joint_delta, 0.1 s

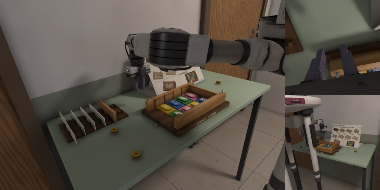R joints -73 100 94 102 80 84 -27, 712 187 106, 0 -1 -100, -2 -100 1, 28. Torso joints 639. Base. Camera 77 634 445, 73 -53 -44, -61 -79 -7

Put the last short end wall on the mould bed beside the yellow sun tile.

R516491508388500512596500 B500500500
